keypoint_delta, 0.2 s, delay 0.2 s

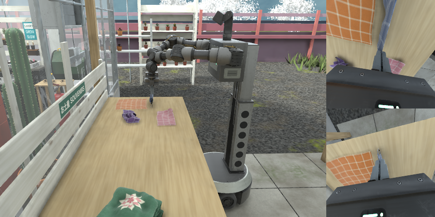R -96 554 2026, 1 100 -1, 100 -1 5, 2. L -87 554 1800, 0 100 0, 100 0 4, 2. Base. Camera 1486, 0 36 93, 100 0 0

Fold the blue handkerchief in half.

R501501501504500500495500499 L500501500496500499505499499 B500500500
